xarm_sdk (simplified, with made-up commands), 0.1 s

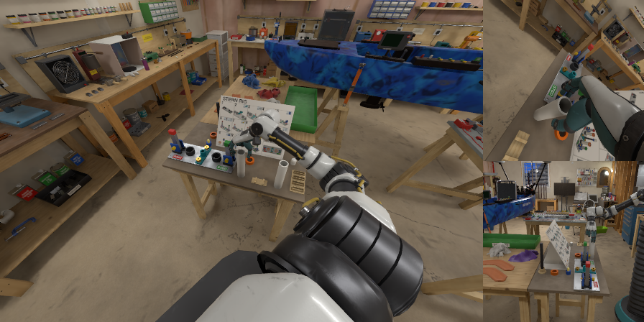R 456 -410 1017, 0 0 -100, 86 52 0, 57, tips 15 11 125, 24 83 125, 6 83 125, -10 41 66, -22 39 60. Base. Head -41 47. Camera 51 -59 1546, 51 -45 -73, -66 -75 0
arm.set_servo_cartesian([456.4, -409.8, 1017.1, 179.9, 0.0, 121.0])
arm.set_gripper_position(509)
arm.move_thumb(15.1, 10.6, 124.7)
arm.move_index(23.8, 83.2, 125.5)
arm.move_middle(6.3, 83.0, 125.3)
arm.move_ring(-9.8, 40.6, 66.3)
arm.move_little(-21.6, 38.9, 60.0)
base.move(0.0, 0.0, 0.0)
head.move(-41.3, 46.8)

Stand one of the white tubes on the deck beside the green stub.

arm.set_servo_cartesian([456.3, -409.9, 1017.4, 179.9, 0.0, 121.0])
arm.set_gripper_position(430)
arm.move_thumb(15.1, 15.6, 124.7)
arm.move_index(23.8, 78.2, 125.5)
arm.move_middle(6.3, 78.0, 125.3)
arm.move_ring(-9.8, 40.0, 65.8)
arm.move_little(-21.4, 38.9, 60.1)
head.move(-41.1, 46.8)
